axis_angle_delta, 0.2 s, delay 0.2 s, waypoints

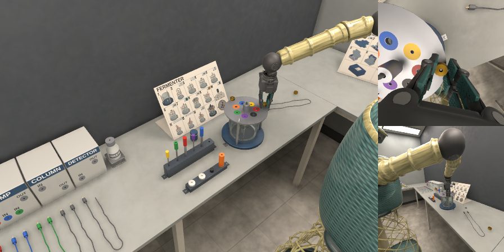R 675 -191 200, 0 0 -100, -65 -76 0, 22. Base. Camera -34 775 1112, 60 -42 -68, -59 -80 -3

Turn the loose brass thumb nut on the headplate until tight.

position: 0.0 0.1 0.0; rotation: 0.00 0.00 -1.00 46.4; gripper: 0.0
base: 0.0 0.0 0.0
